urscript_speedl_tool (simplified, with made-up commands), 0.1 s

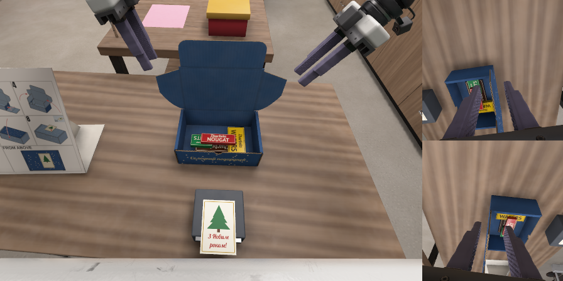R 241 327 442, -53 85 -1, -6 -5 -100, 40. L -162 301 469, 26 96 -6, 6 4 100, 40. Base. Head 0 55. Camera 551, 0 82 57, 100 0 0

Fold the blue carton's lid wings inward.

right: speedl(in_tool([0.000, 0.001, 0.078, 0.05, -0.02, -0.05]), a=5)
right: rq_move(175)
left: speedl(in_tool([-0.002, -0.006, 0.040, -0.04, 0.00, 0.01]), a=5)
left: rq_move(175)
set_base([0.000, 0.000, 0.00])
set_head([0.00, 0.00])
